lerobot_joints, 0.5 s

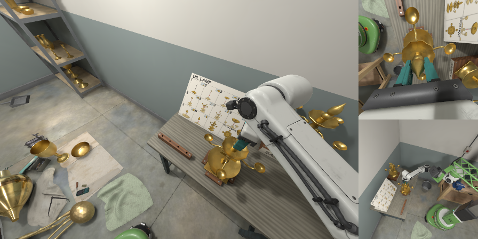R joints -5 72 -81 97 73 -100 149, 730 406 280, 0 0 -100, 76 64 0, 32. Torso joints 523. Base. Head 75 52. Camera 462 268 677, 16 59 -79, 97 -26 0
{"j1.pos": -5.1, "j2.pos": 72.3, "j3.pos": -81.3, "j4.pos": 96.6, "j5.pos": 73.3, "j6.pos": -100.2, "j7.pos": 148.6, "grip.pos": 34, "t1.pos": 523.0, "forward.pos": 0.0, "left.pos": 0.0, "turn_left.pos": 0.0, "pan.pos": 74.9, "tilt.pos": 52.0}

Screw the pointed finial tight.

{"j1.pos": -5.2, "j2.pos": 72.6, "j3.pos": -80.8, "j4.pos": 96.6, "j5.pos": 73.7, "j6.pos": -100.6, "j7.pos": 149.1, "grip.pos": 53, "t1.pos": 523.1, "forward.pos": -0.1, "left.pos": 0.0, "turn_left.pos": 0.0, "pan.pos": 74.8, "tilt.pos": 52.0}
